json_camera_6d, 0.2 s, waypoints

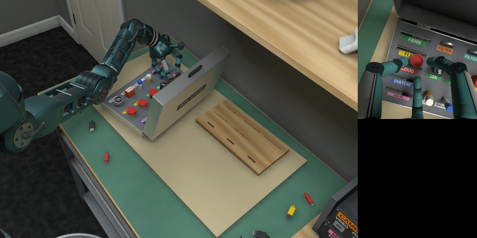R -31 -175 1426, 32 74 59, -79 56 -27, 44, tips 0 -30 153, 26 15 152, -26 15 152. Base. Camera 1900, 1 -67 -75
{"arm": {"position": [-0.031, -0.175, 1.426], "rotation": [0.530, 0.374, -0.761, -0.785, 0.556, -0.273], "gripper": 0.044, "thumb": [0.000, -0.030, 0.153], "index": [0.026, 0.015, 0.152], "middle": [-0.026, 0.015, 0.152]}, "base": [0.000, 0.000, 0.000]}

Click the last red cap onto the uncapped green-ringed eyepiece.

{"arm": {"position": [-0.030, -0.175, 1.425], "rotation": [0.531, 0.376, -0.760, -0.783, 0.560, -0.270], "gripper": 0.045, "thumb": [0.000, -0.030, 0.153], "index": [0.026, 0.015, 0.152], "middle": [-0.026, 0.015, 0.152]}, "base": [0.000, 0.000, 0.000]}
